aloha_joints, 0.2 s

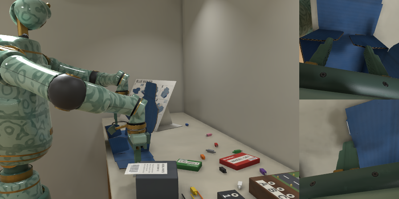R joints 79 49 -92 98 101 -90 75, 480 -264 812, 0 -1 -100, -4 100 -1, 0. L joints 79 31 -81 102 110 -113 13, 471 121 887, 2 1 -100, 100 -5 2, 64. Torso joints 301. Base. Camera 363 -1134 1165, 19 97 -14, 98 -19 -3
[1.382, 0.548, -1.409, 1.783, 1.916, -1.974, 0.230, 0.58, 1.374, 0.858, -1.607, 1.709, 1.755, -1.570, 1.312, 0.00, 0.301, 0.000, 0.000, 0.000]

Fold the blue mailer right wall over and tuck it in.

[1.360, 0.544, -1.409, 1.757, 1.905, -1.962, 0.204, 0.59, 1.375, 0.858, -1.600, 1.713, 1.764, -1.561, 1.307, 0.00, 0.300, 0.000, 0.000, 0.000]
